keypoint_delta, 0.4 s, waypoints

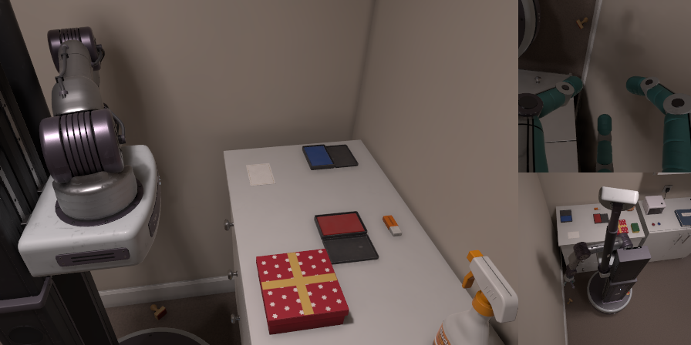R -424 701 911, -9 97 23, 12 -22 97, 46, tips 0 -30 124, 26 15 123, -26 15 123. Camera 1456, 0 59 81, 100 0 0

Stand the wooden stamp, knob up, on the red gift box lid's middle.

R500600500500501496501499505t500501500i499500500m500500500
